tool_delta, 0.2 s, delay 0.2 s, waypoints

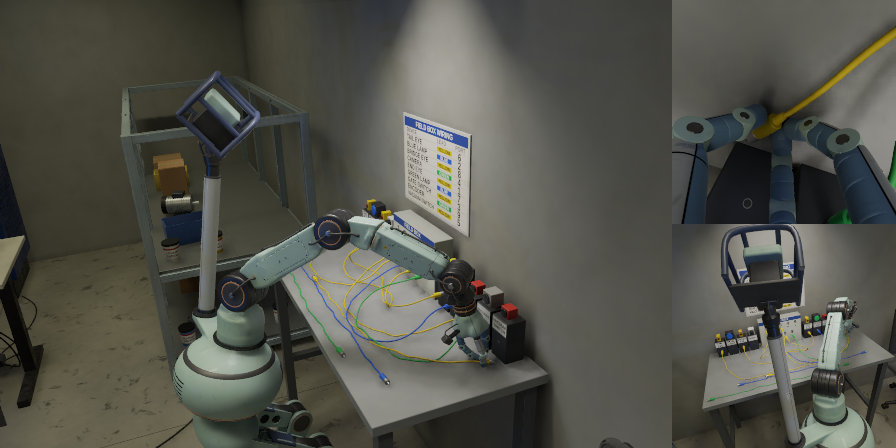R 328 922 1289, 25 97 -3, -12 7 99, 10, tips 0 -24 147, 3 6 146, -8 2 148. Base. Camera 937, -3 37 93, 100 7 0

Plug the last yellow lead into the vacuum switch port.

R502499508500501500506t500525486i475481475m534483470 B499500500
